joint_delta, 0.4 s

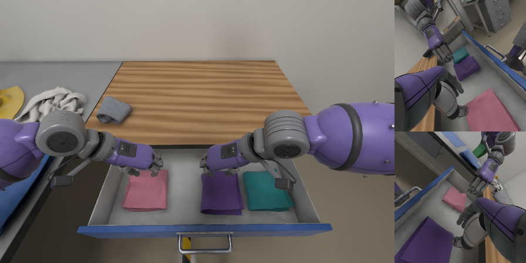R joints 109 54 -100 130 68 -44 -9, 384 -64 812, 13 -5 -99, 8 100 -4, 30, tips 15 25 125, 21 69 125, 4 69 125, -12 70 121. L joints 84 69 -71 128 83 -52 -34, 384 151 812, 10 5 -99, -9 99 4, 31, tips 15 -24 124, 21 -70 125, 4 -69 125, -13 -70 122. Torso joints 360. Base. Head 0 50. Camera 183 0 1234, 64 0 -77, 0 -100 0

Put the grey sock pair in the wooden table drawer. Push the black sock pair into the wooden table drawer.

R508519502503525502475518t500489500i500511500m500511500r500511500 L502505505502513499494520t500512500i500488500m500488500r500489500 B500500500 E500499
